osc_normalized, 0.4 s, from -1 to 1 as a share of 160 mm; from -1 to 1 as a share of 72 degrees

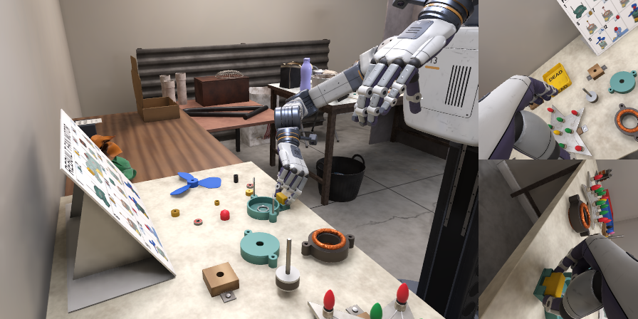R 523 -103 27, 47 4 -88, -4 100 3, 20, tips 14 22 125, 14 68 126, 7 45 63, -10 43 56, -22 42 51. L 511 185 323, 0 0 -100, -100 0 0, 96, tips 15 12 123, 21 -106 124, 4 -106 125, -13 -107 122, -28 -104 102. Base. Camera 942 578 462, -36 -85 -38, -92 40 -2

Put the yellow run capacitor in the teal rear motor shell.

[0.000, 0.000, 0.000, 0.000, 0.000, 0.000, 0.36, 0.003, -0.071, -0.004, 0.005, 0.081, -0.005, 0.000, -0.007, 0.032, 0.002, 0.003, 0.015, -0.003, 0.001, 0.015, 0.000, 0.000, 0.000, 0.000, 0.000, 0.000, -1.00, 0.000, 0.000, 0.000, 0.000, 0.000, 0.000, 0.000, 0.000, 0.000, 0.000, 0.000, 0.000, 0.000, 0.000, 0.000, 0.000, 0.000, 0.000]
